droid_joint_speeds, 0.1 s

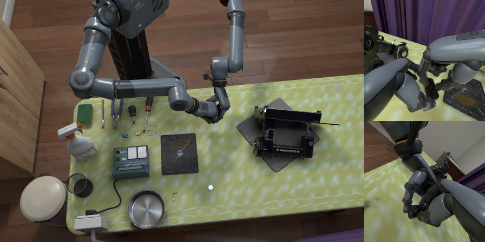R joints 53 76 -60 112 76 -39 8, 613 -189 856, 10 5 -99, 73 67 11, 5, tips 16 31 124, 25 61 125, 6 44 75, -13 40 67. L joints 77 29 -80 70 -105 27 -107, 617 -173 836, -11 -67 -73, -99 9 7, 32, tips 18 -11 124, 26 -74 125, 6 -45 63, -14 -43 56. Torso joints 551. Camera 894 -682 1994, -28 32 -90, 77 64 -1

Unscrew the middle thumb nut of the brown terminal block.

[0.01, 0.01, 0.02, 0.01, 0.02, -0.02, 0.00, 0.98, 0.001, 0.010, -0.004, 0.000, 0.000, 0.000, 0.000, 0.000, 0.000, 0.000, 0.000, 0.000, 0.00, 0.00, 0.00, 0.00, 0.00, 0.00, 0.01, 0.83, 0.000, 0.000, 0.000, 0.000, 0.000, 0.000, 0.000, 0.000, 0.000, 0.000, 0.000, 0.000, 0.000]
